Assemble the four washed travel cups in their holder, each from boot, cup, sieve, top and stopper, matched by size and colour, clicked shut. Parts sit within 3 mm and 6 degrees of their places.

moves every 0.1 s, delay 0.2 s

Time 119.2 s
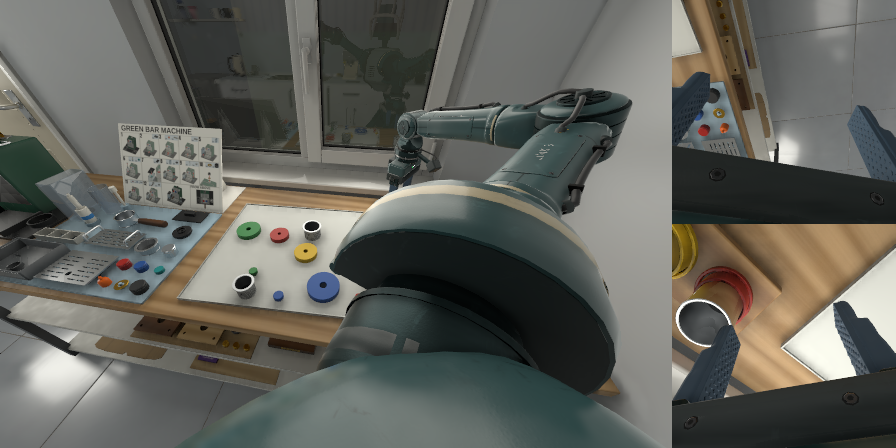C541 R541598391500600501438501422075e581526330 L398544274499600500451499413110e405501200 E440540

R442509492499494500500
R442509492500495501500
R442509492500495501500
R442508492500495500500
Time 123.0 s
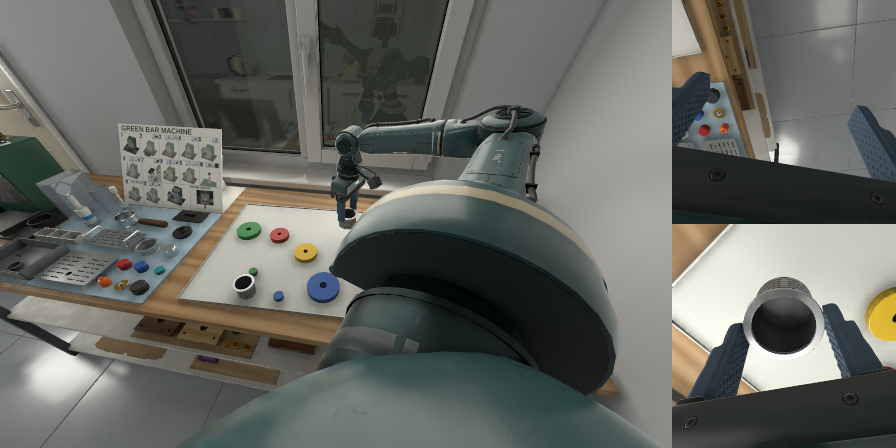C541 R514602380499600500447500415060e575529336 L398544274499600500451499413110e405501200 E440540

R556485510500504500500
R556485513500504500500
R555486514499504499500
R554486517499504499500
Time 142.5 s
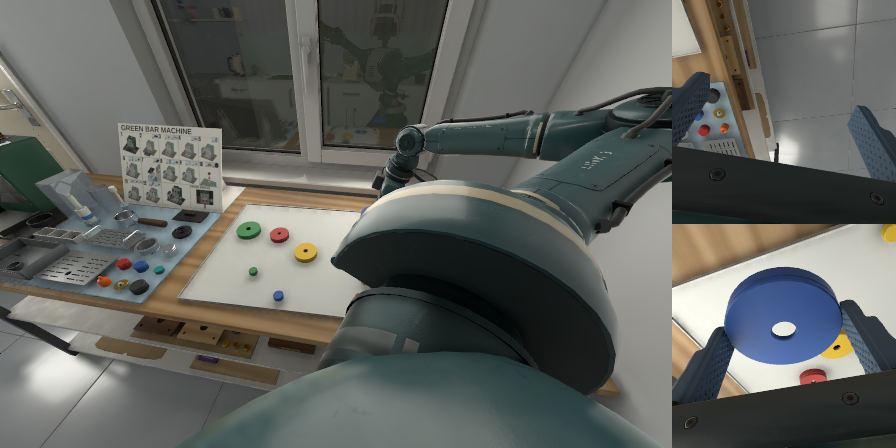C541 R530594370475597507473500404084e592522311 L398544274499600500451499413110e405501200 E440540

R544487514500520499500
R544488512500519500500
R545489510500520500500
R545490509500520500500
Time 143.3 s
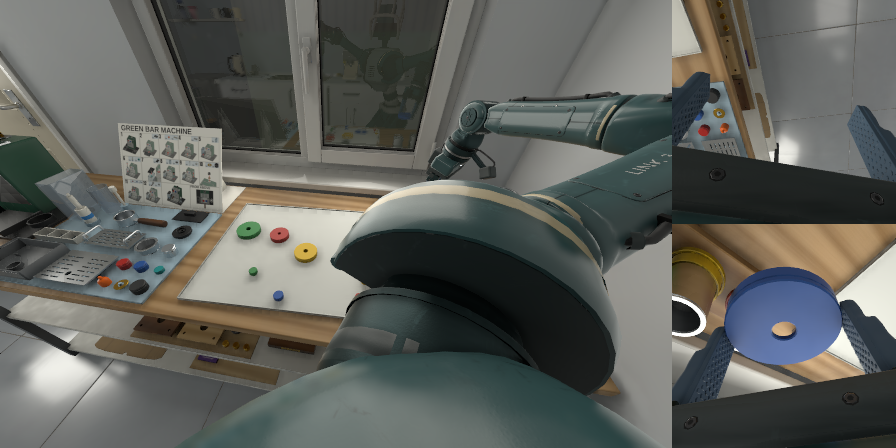C541 R565585380482597518427500431084e596518299 L398544274499600500451499413110e405501200 E440540

R545493511500520499500
R545494511500520499500
R545495512500520499500
R544496513501520500500
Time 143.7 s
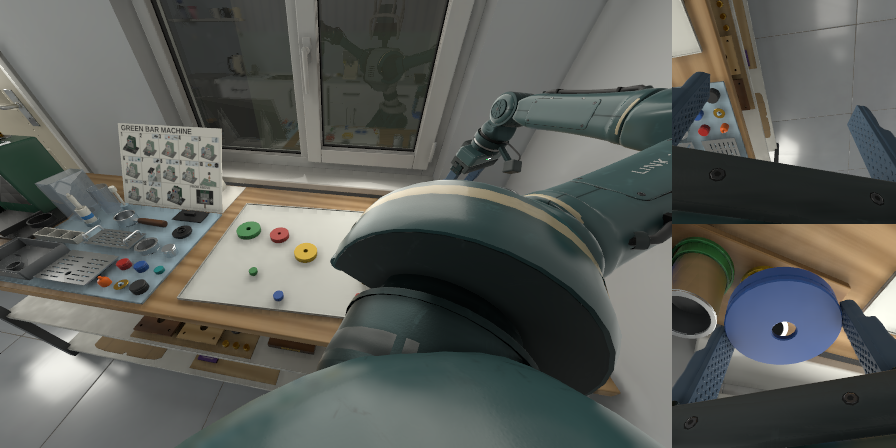C541 R584582384488597523411499455084e596517298 L398544274499600500451499413110e405501200 E440540

R543498515501520500500
R543500516500519500500
R543503518500520499500
R542505519500520499500
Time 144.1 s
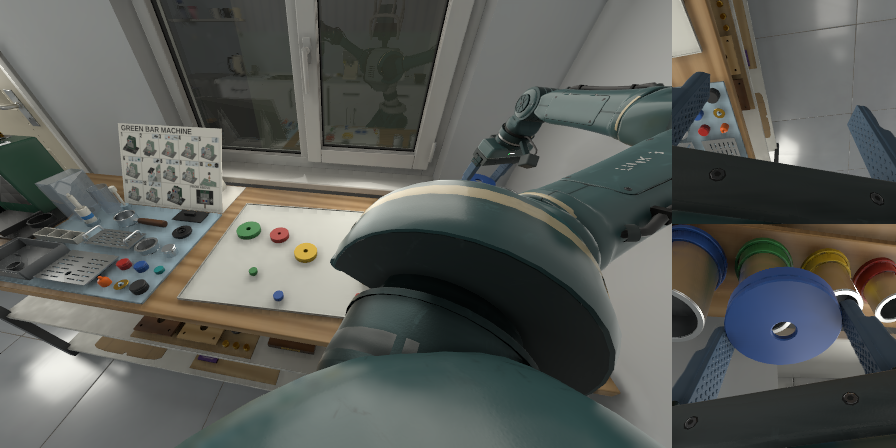C541 R604580391495597525401499485084e595519304 L398544274499600500451499413110e405501200 E440540

R542508519500520499500
R539511518500519500500
R530515514500514499500
R518515510501509499500
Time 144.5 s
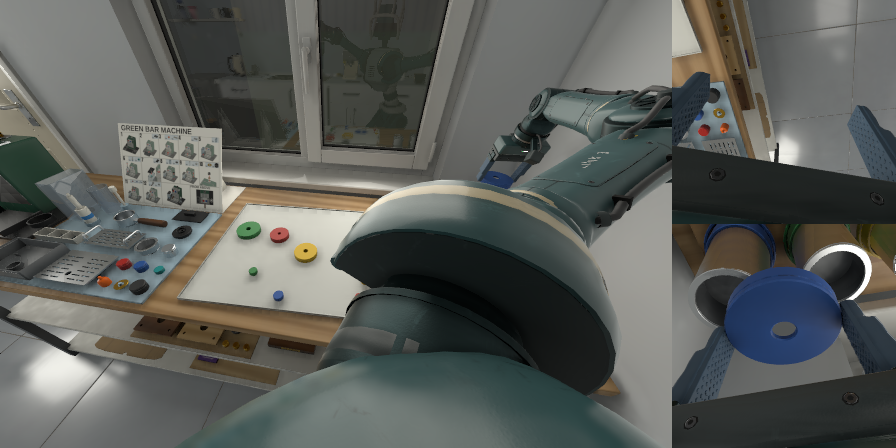C541 R621583399503597525401499514084e591525316 L398544274499600500451499413110e405501200 E440540

R508509505
hold
hold
hold
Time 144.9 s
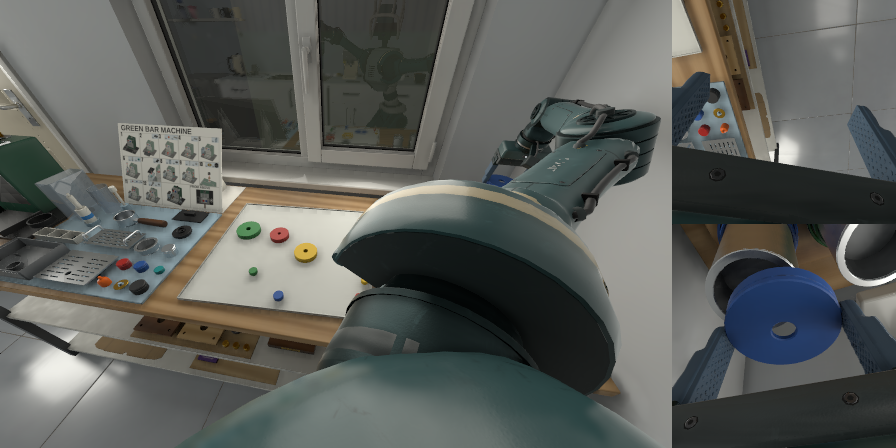C541 R626588402506597526402500522084e588529321 L398544274499600500451499413110e405501200 E440540

R506502493
R511503487
R511505488
R505507493
R502509498
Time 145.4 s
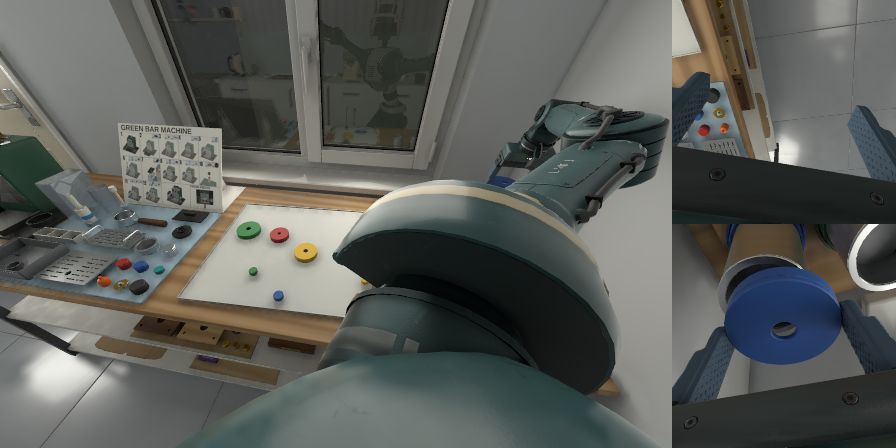C541 R629588398506596526402500522084e590530318 L398544274499600500451499413110e405501200 E440540

R501510499
R500510501
R499511500
R500511501
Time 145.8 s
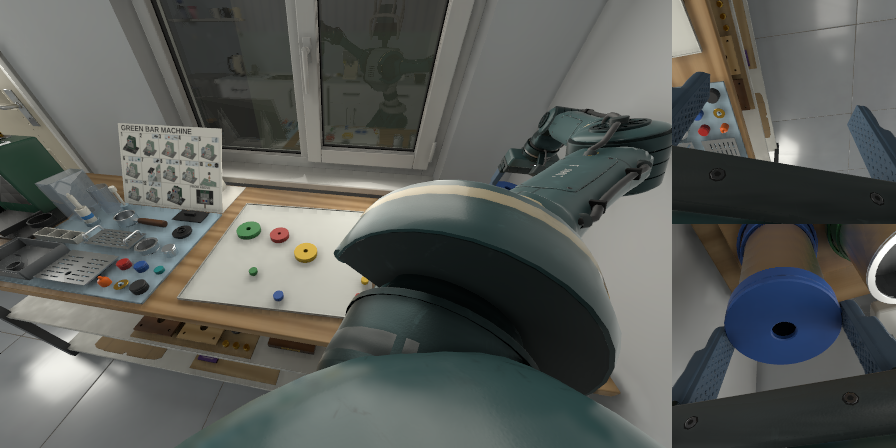C541 R630592397505597526402500522084e591532318 L398544274499600500451499413110e405501200 E440540

R500511501
R500512502
R500511501
hold
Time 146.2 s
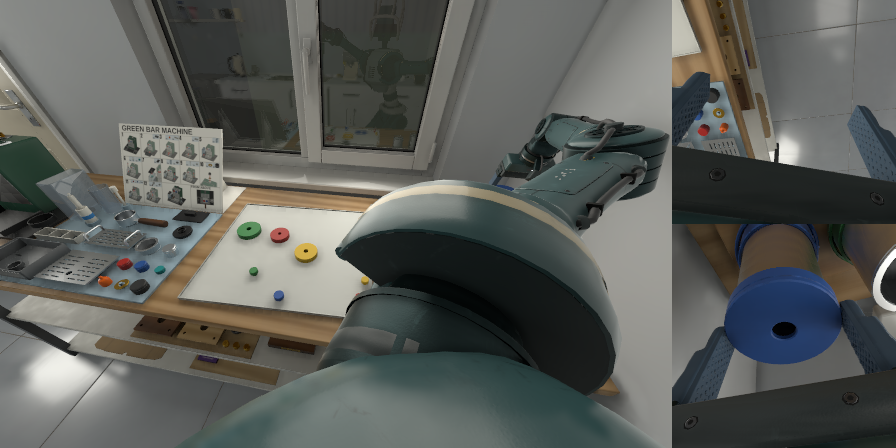C541 R630594398506596527402500522084e591533319 L398544274499600500451500413110e405501201 E440540

hold
R500505500
R500500500498500500511
R500499499
hold
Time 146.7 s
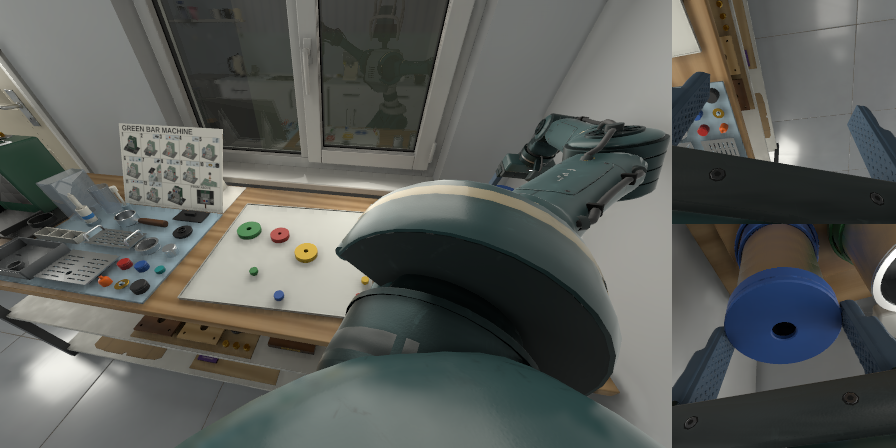C541 R630594398506596526402500522084e591532318 L398544274499600500451499413110e405501201 E440540

hold
R500498500
R498491500
R495481500500499500496e500486498
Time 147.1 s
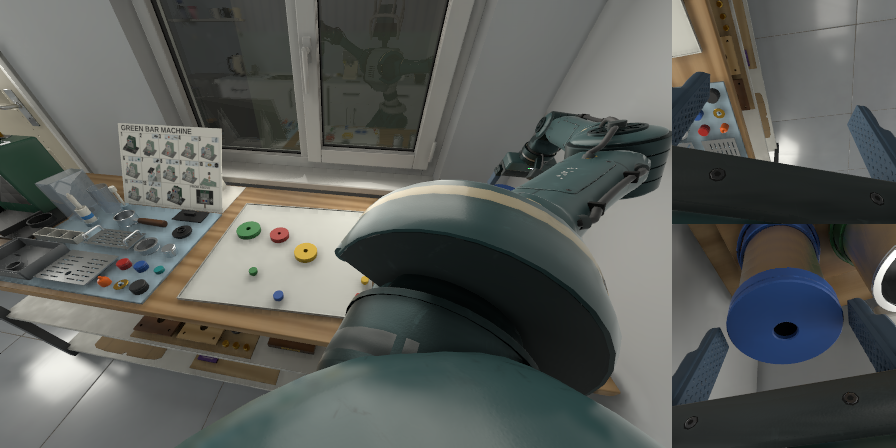C541 R630594397506597525402500522095e591532318 L398544274499600500451499413110e405501200 E440540

R484472499500497500500e501475490
R470470499500495500500e503472484
R455477498499493500500e503473481
R447488498499491500500e502478483
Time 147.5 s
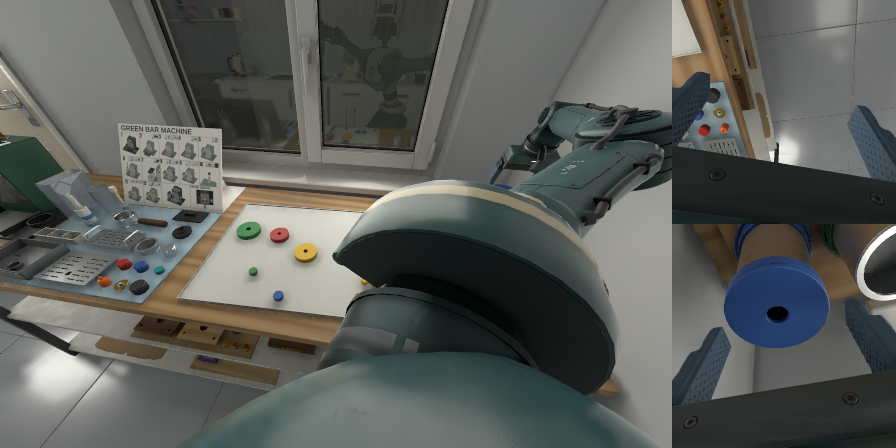C541 R625585397505597525402500519091e591524314 L398544274499600500451499413110e405501200 E440540

R442499498499490500500e501483487
R442505498499490500500e499487492
R442509497499490500500e498490497
R441510498499490500500e496491502
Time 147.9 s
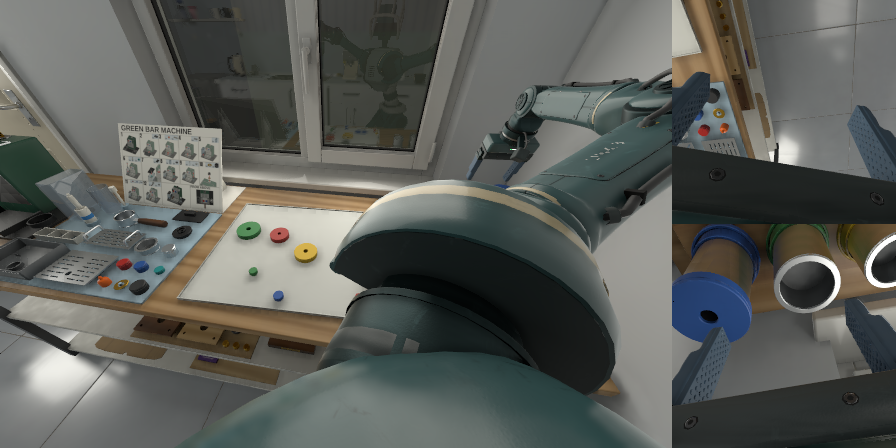C541 R604581396503597524400501507091e592516309 L398544274499600500451499413110e405501200 E440540

R442511497499490501500
R442511497499490501500
R442511498499490500500
R443511498499490500500
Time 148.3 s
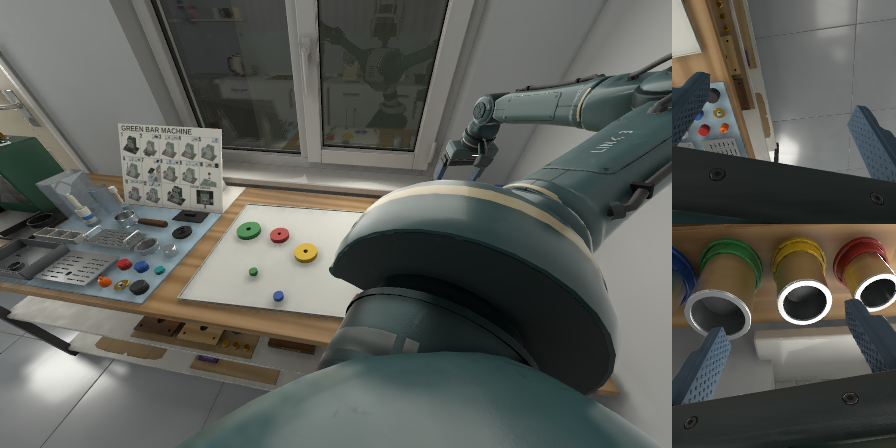C541 R580586394500597523400501493091e590513310 L398544274499600500451499413110e405501200 E440540

R442511498499490500500
R442510497499491500500
R442510497499491500500
R442511497499490500500
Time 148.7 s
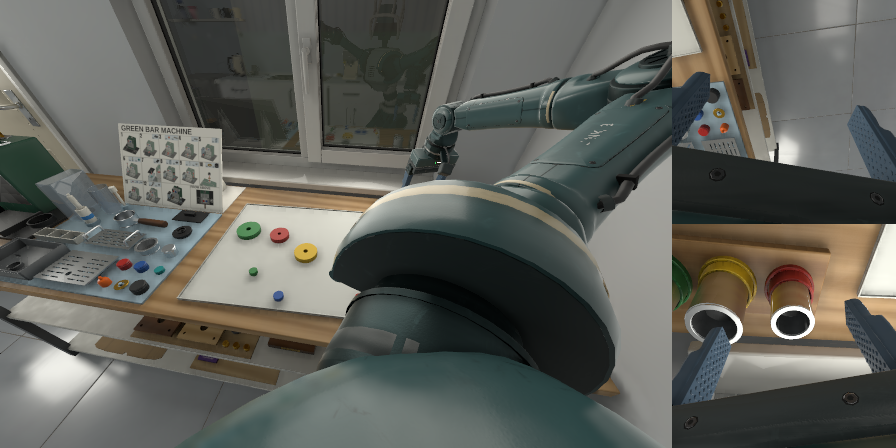C541 R559590393497598522402502480091e587512315 L398544274499600500451499413110e405501200 E440540

R443511497499490500500
R443511497499490500500
R442510497499490500500
R442510497499490500500
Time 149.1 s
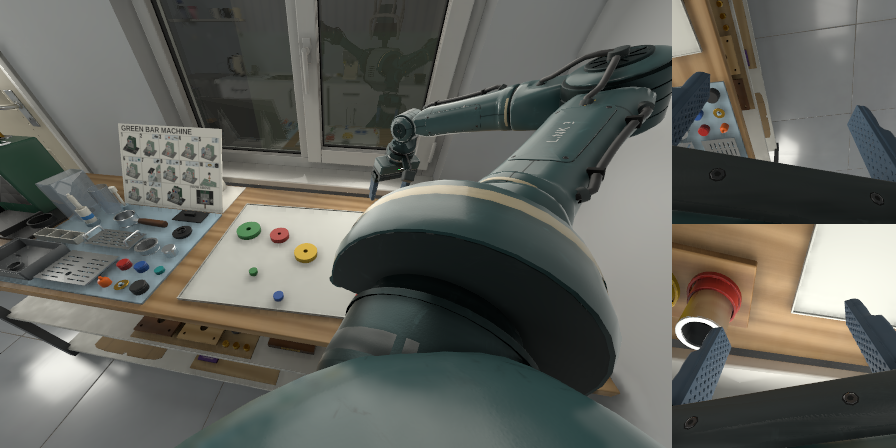C541 R532594391495598520406502465091e579516328 L398544274499600500451499413110e405501200 E440540

R442511497499491500500
R442511497499491500500
R443511497499491500500
R443511497499490500500
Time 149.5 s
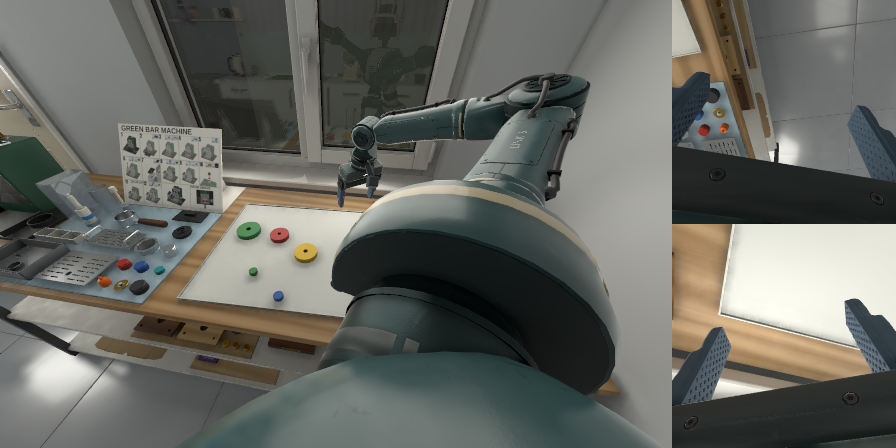C541 R508599390493598517412502453091e570527340 L398544274499600500451499413110e405501200 E440540

R442511497499490500500
R442510497499490500500
R443510497499491500500
R443510496499491499500
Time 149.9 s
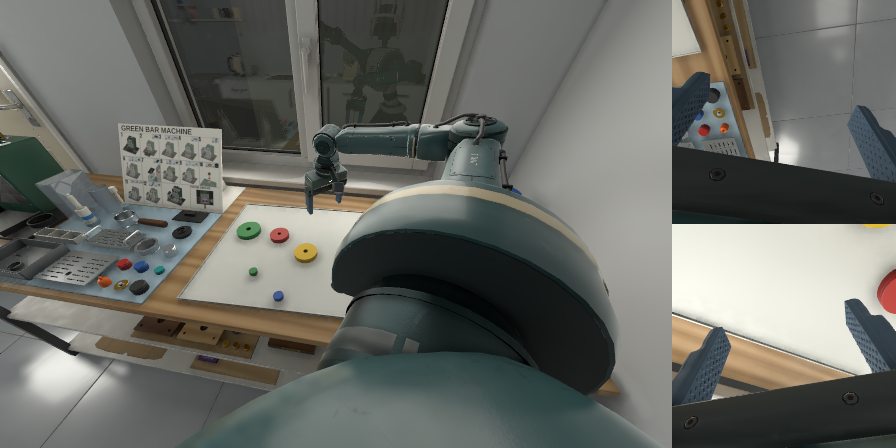C541 R487603388491599515418501442091e559540348 L398544274499600500451499413110e405501200 E440540

R443511496500490499500e447529509
R442511496500490500500
R443511497500490500500
R443512497499490500500
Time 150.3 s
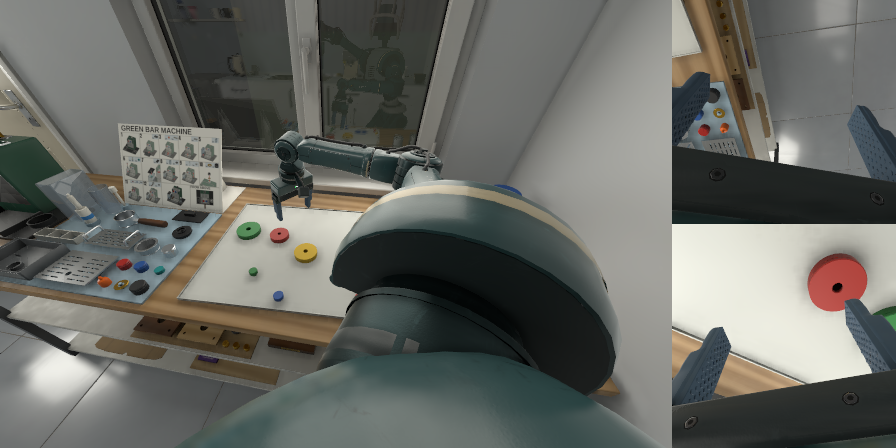C541 R460607386490599512428501430091e533558353 L398544274499600500451499413110e405501200 E440540

R444515497499491500500
R448517497500492500500
R463518498500494500500
R479516499500496500500
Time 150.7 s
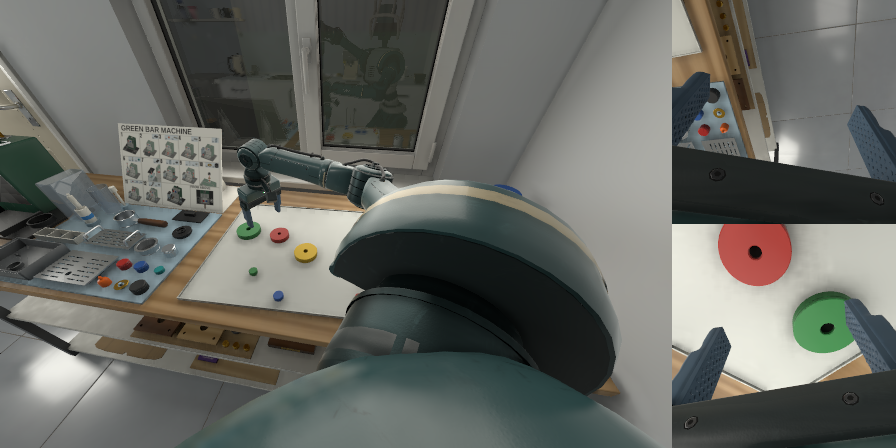C541 R437613385489599508438500421091e509564351 L398544274499600500451499413110e405501200 E440540

R492510501
R497504501
hold
hold
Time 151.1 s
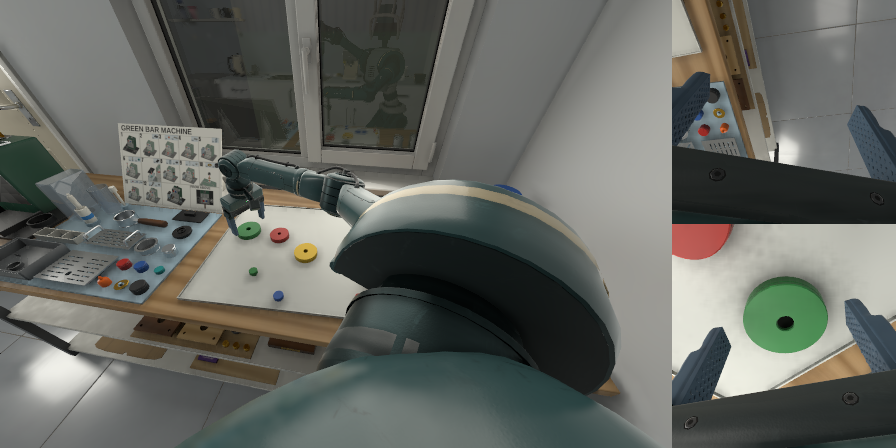C541 R429618384489599508442500418091e503565348 L398544274499600500451499413110e405501200 E440540

R497504503
R494508506
R492512506
R494514505
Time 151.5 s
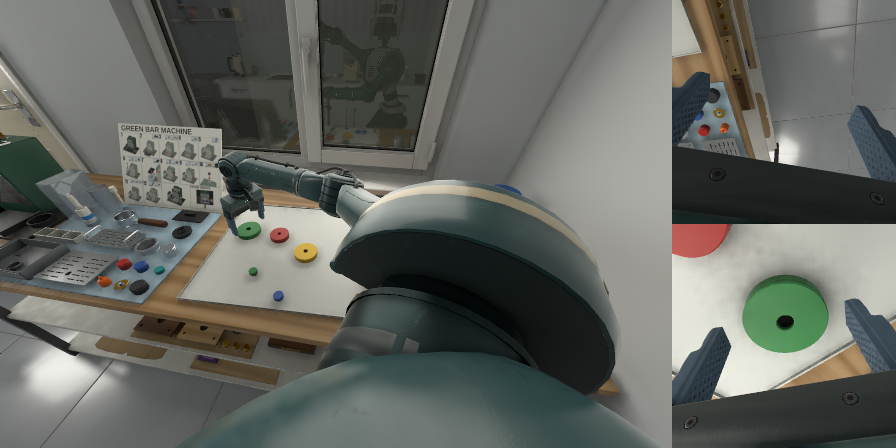C541 R428619385489599508442500418091e500565348 L398544274499600500451499413110e405501200 E440540

R496515503
R499514502
R500509500
hold
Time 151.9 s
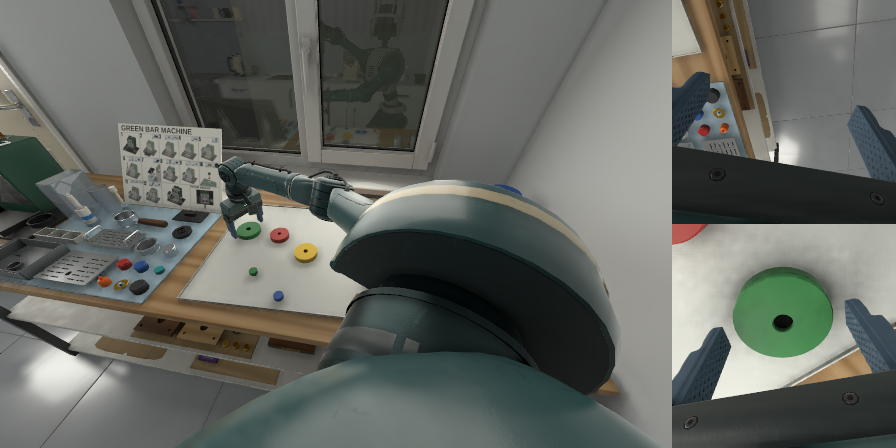C541 R425625387489599508442500418091e497566346 L398544274499600500451499413110e405501200 E440540

hold
R500500500500500500474
hold
hold
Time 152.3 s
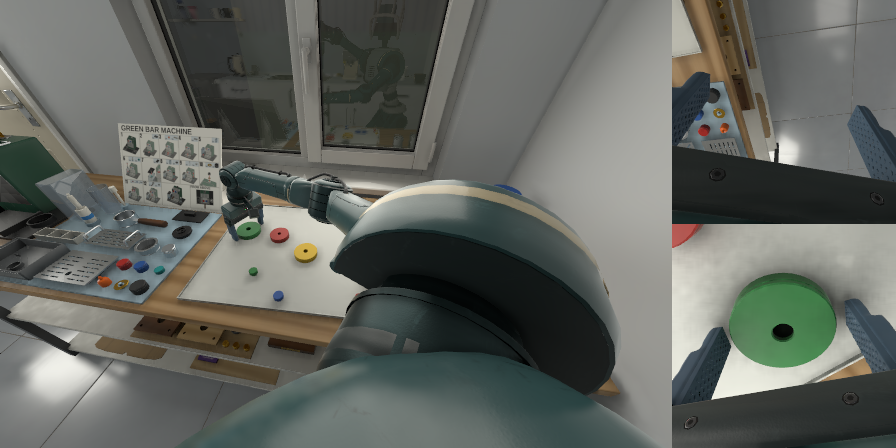C541 R425626387489599508442500418091e497567346 L398544274499600500451499413110e405501200 E440540

hold
hold
hold
R501498500
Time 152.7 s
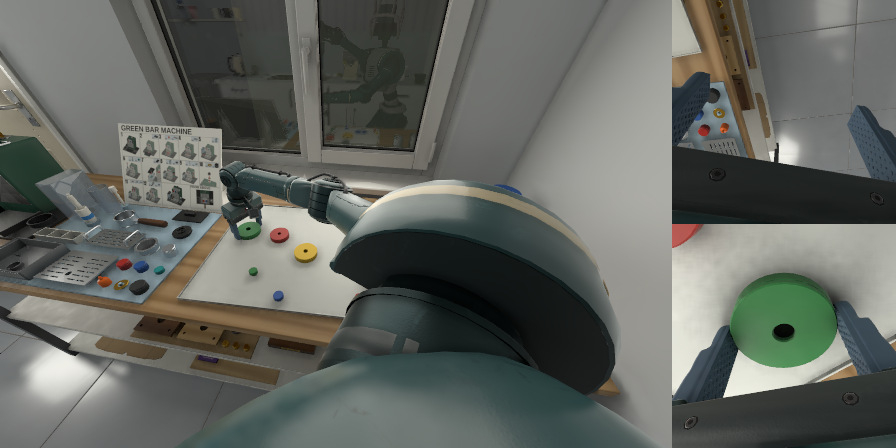C541 R425626387489599508442500418076e497567346 L398544274499600500451499413110e405501200 E440540

R503491501
R509482503
R521473508500501501500
R535468512500502500500
R545468515500503500500e545486514
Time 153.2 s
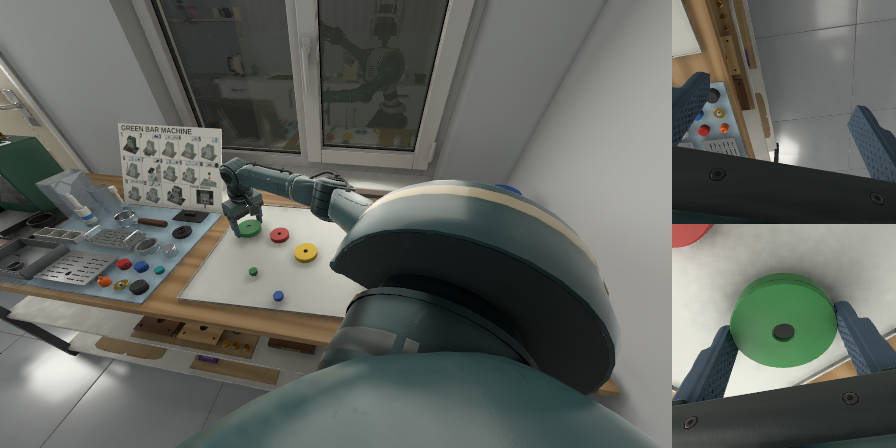C541 R428621387489599508442500418076e502565348 L398544274499600500451499413110e405501200 E440540

R549472515499504500500e545485512
R551476516499504500500
R553478516499503500500
R553479515500503500500
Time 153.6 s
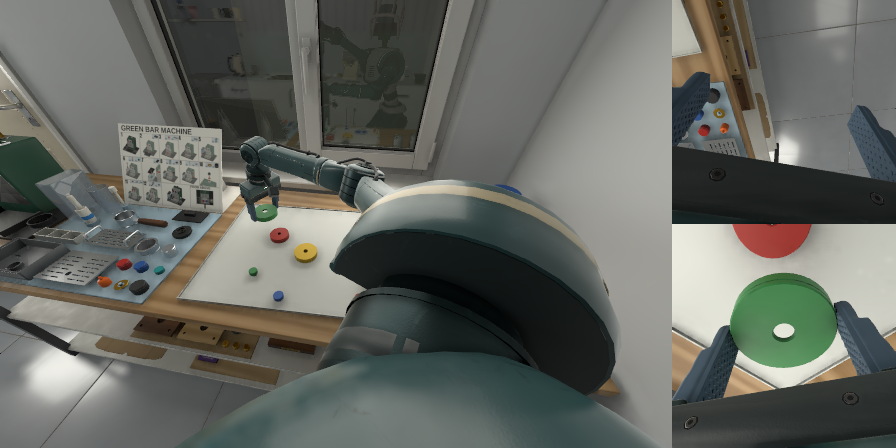C541 R446609394489599509438500421076e520559353 L398544274499600500451499413110e405501200 E440540

R554481514500504500500
R554482513500504500500
R555483512500503500500
R556484511500503499500
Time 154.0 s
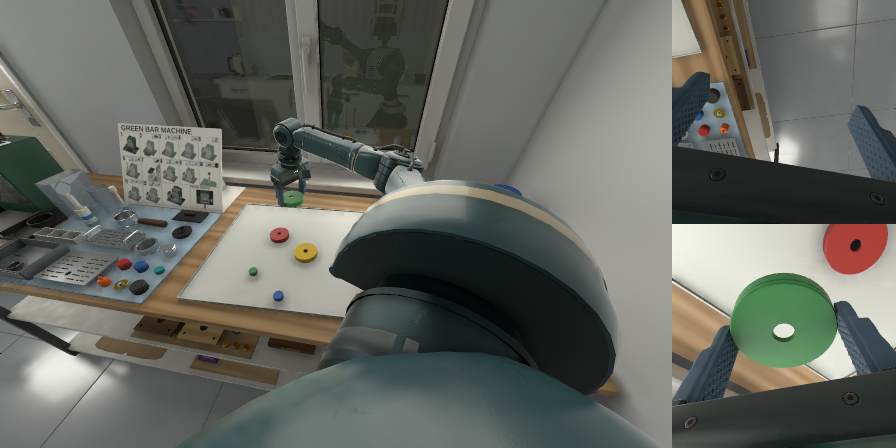C541 R468601400489599509435500424076e539553353 L398544274499600500451499413110e405501200 E440540

R557485510499504499500
R557487508499504500500
R556487508500503500500
R557488507500503500500
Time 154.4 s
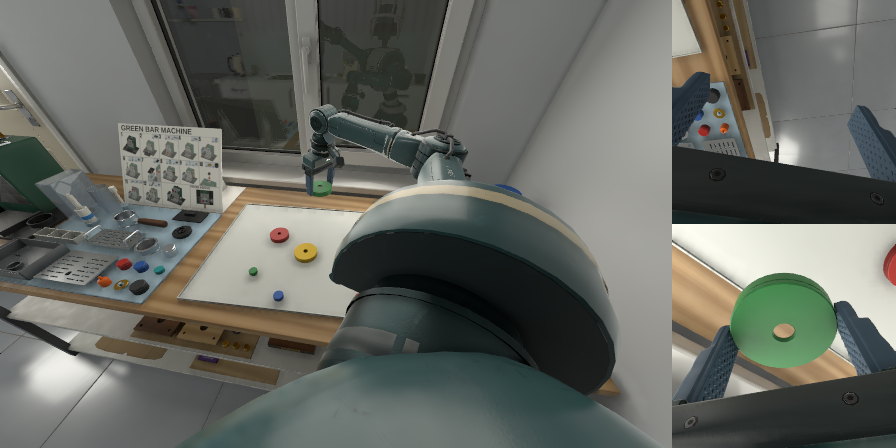C541 R489595404490599510431500427076e551546351 L398544274499600500451499413110e405501200 E440540

R558488506500504500500
R558489505500504500500
R558490504500504500500e522480482
R559491503500504499500e520484482
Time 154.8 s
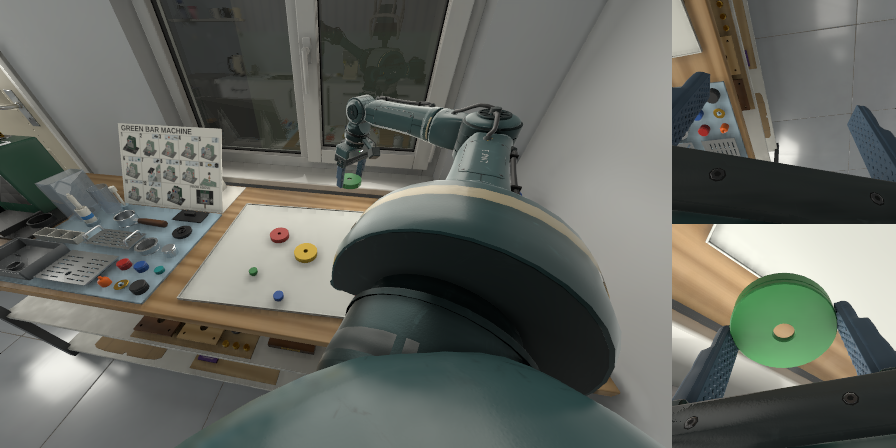C541 R515589408490599510427500431076e568530342 L398544274499600500451499413110e405501200 E440540

R559492503500504499500
R559493502500504499500
R559494501500503500500
R559495499500503500500
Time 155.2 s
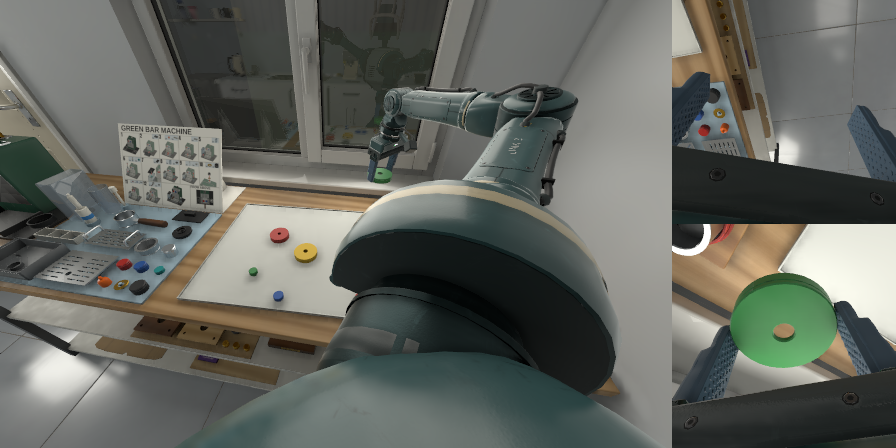C541 R536586409491599511424500435076e574525336 L398544274499600500451499413110e405501200 E440540

R559497497500504500500
R558499496500504500500
R558501494500504499500
R558503491500504499500
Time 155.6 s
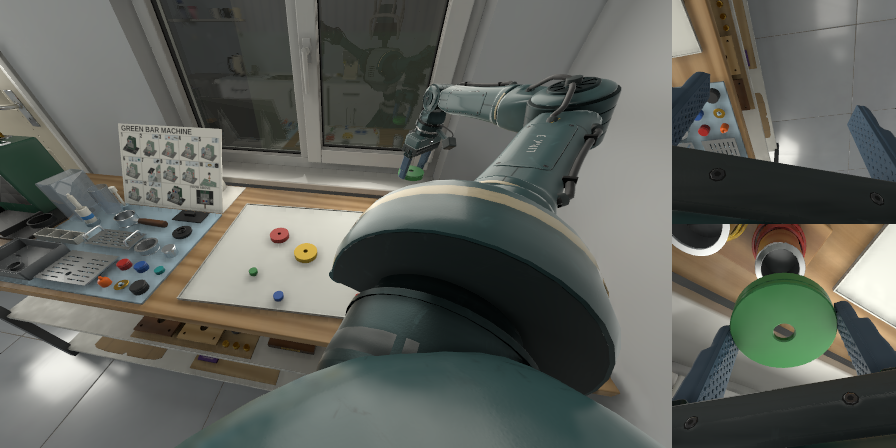C541 R561584409491599511421500439076e580522330 L398544274499600500451499413110e405501200 E440540

R557506490500504500500
R557509489500504500500
R552513490
R538515492499502499500
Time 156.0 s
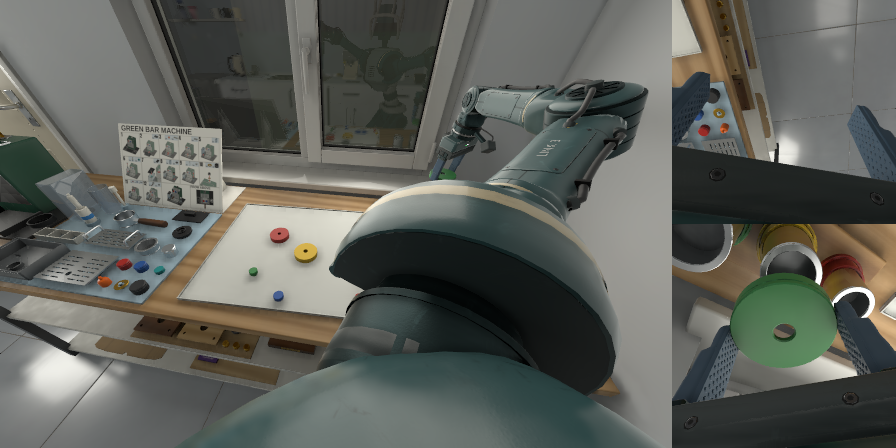C541 R588586406492599512417500444076e584524325 L398544274499600500451499413110e405501200 E440540

R522515496
R510509498500501499500
hold
R500500500
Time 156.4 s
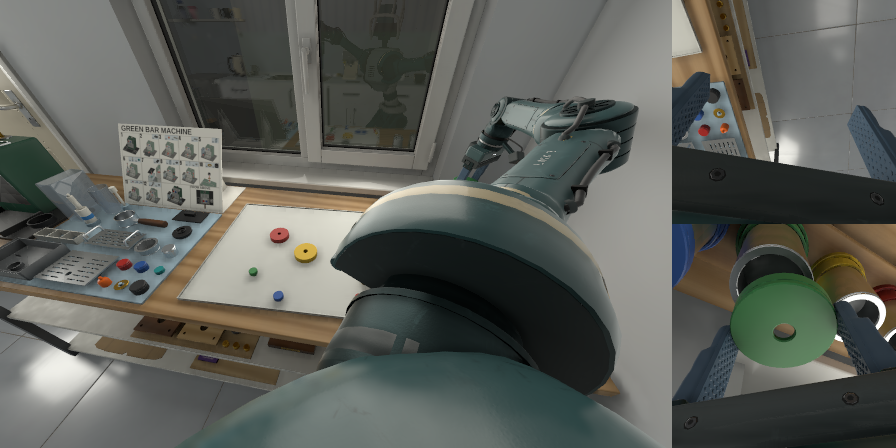C541 R601591404492599511416500446076e585528326 L398544274499600500451499413110e405501200 E440540

hold
R500500500
R502501496
R504502493
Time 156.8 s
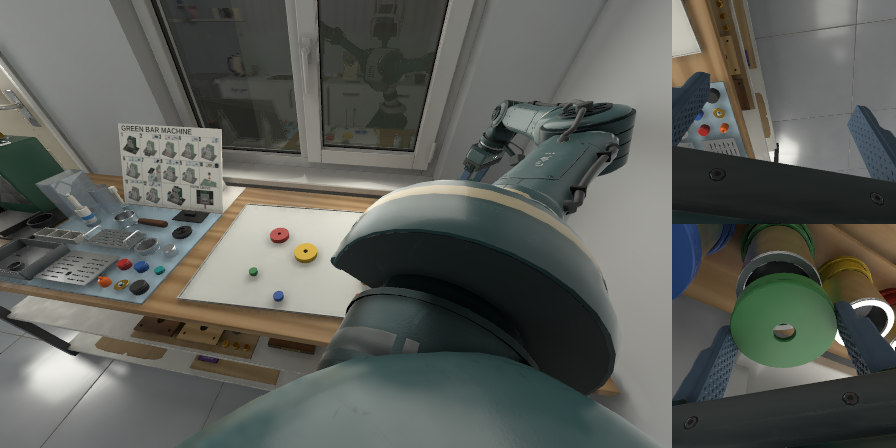C541 R602592404493599512416500446076e585528326 L398544274499600500451499413110e405501200 E440540

R504505493
R502507496
R501509498
R501510500
